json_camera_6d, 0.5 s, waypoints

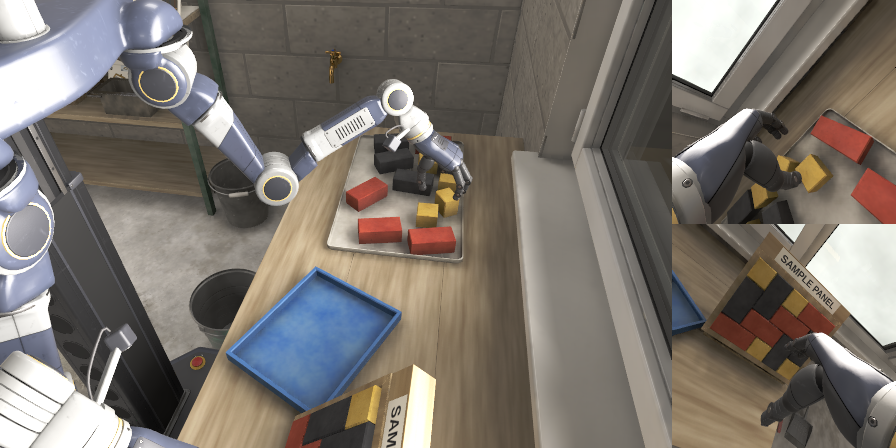R -165 318 559, 4 75 66, 98 11 -19, 96, tips 15 -12 123, 21 106 124, 4 106 125, -13 107 122, -28 104 102. L 234 -79 1073, 8 69 72, -92 -23 33, 63, tips 15 -8 125, 23 -86 125, 6 -86 126, -10 -41 66, -22 -39 59. Base. Camera 775, -4 -75 -66
{"right": {"position": [-0.165, 0.318, 0.559], "rotation": [0.213, -0.651, 0.729, 0.976, 0.111, -0.187], "gripper": 0.096, "thumb": [0.015, -0.012, 0.123], "index": [0.021, 0.106, 0.124], "middle": [0.004, 0.106, 0.125], "ring": [-0.013, 0.107, 0.122], "little": [-0.028, 0.104, 0.102]}, "left": {"position": [0.234, -0.079, 1.073], "rotation": [-0.393, 0.683, -0.615, -0.916, -0.231, 0.328], "gripper": 0.063, "thumb": [0.015, -0.008, 0.125], "index": [0.023, -0.086, 0.125], "middle": [0.006, -0.086, 0.126], "ring": [-0.010, -0.041, 0.066], "little": [-0.022, -0.039, 0.059]}, "base": [0.000, 0.000, 0.000]}

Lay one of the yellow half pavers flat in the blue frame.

{"right": {"position": [-0.165, 0.318, 0.559], "rotation": [0.213, -0.651, 0.729, 0.976, 0.110, -0.188], "gripper": 0.096, "thumb": [0.015, -0.012, 0.123], "index": [0.021, 0.106, 0.124], "middle": [0.004, 0.106, 0.125], "ring": [-0.013, 0.107, 0.122], "little": [-0.028, 0.104, 0.102]}, "left": {"position": [0.259, -0.106, 1.107], "rotation": [-0.782, 0.584, -0.217, -0.566, -0.520, 0.640], "gripper": 0.063, "thumb": [0.015, -0.008, 0.125], "index": [0.023, -0.086, 0.125], "middle": [0.006, -0.086, 0.126], "ring": [-0.010, -0.040, 0.065], "little": [-0.021, -0.039, 0.059]}, "base": [0.000, 0.000, 0.000]}
